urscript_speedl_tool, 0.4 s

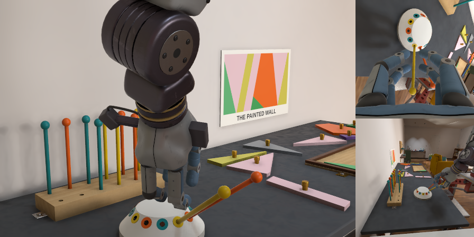R -3 203 552, 10 83 55, 30 -55 78, 17, tips 18 -17 147, 18 16 146, -18 17 146, -18 -17 146. Base. Camera 326, 0 18 98, 100 0 0

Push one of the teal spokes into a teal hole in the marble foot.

speedl(in_tool([0.115, 0.027, -0.048, 0.02, 0.09, -1.13]), a=5)
rq_move(219)
set_thumb([0.000, 0.000, 0.000])
set_index([0.000, 0.000, 0.000])
set_middle([0.000, 0.000, 0.000])
set_ring([0.000, 0.000, 0.000])
set_base([0.000, 0.000, 0.000])
